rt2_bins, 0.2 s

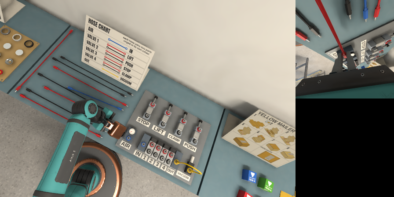R 431 80 93, 25 -54 -81, 97 18 19, 14. Base. Camera 369 -26 961, 33 9 -94, 68 -72 17

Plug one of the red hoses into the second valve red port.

0 129 114 147 162 97 103 255 128 128 128
